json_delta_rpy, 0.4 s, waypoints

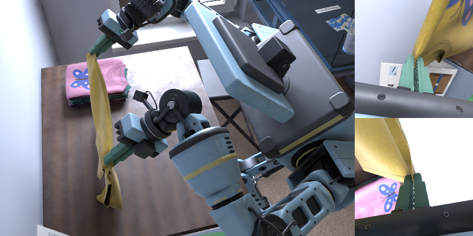R 623 -233 290, 77 1 -64, 64 0 77, 4. L 623 154 290, 77 2 -64, -64 0 -77, 4. Base. Camera 591 646 985, -15 -63 -76, -97 23 0

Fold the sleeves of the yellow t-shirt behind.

{"right": {"position": {"x": -33.2, "y": 0.2, "z": -29.3}, "rotation": {"roll": 0.1, "pitch": 4.6, "yaw": 0.0}, "grip": 0.02}, "left": {"position": {"x": -32.4, "y": -0.6, "z": -28.5}, "rotation": {"roll": -0.4, "pitch": 4.7, "yaw": 0.0}, "grip": 0.01}, "base": {"forward": -0.6, "left": 0.2, "turn_left": 0.0}}
